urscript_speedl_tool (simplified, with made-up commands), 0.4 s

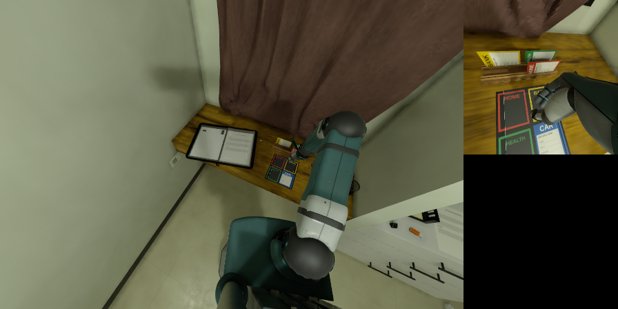R 378 850 547, -47 88 12, 84 40 36, 15, tips 15 32 124, 21 61 126, 4 62 126. Base. Camera 1734, 0 82 57, 100 0 0

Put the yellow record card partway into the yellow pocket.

speedl(in_tool([0.161, 0.025, -0.006, -0.22, -0.39, -1.02]), a=5)
rq_move(215)
set_thumb([0.000, 0.000, 0.000])
set_index([0.000, 0.000, 0.000])
set_middle([0.000, 0.000, 0.000])
set_base([0.000, 0.000, 0.000])
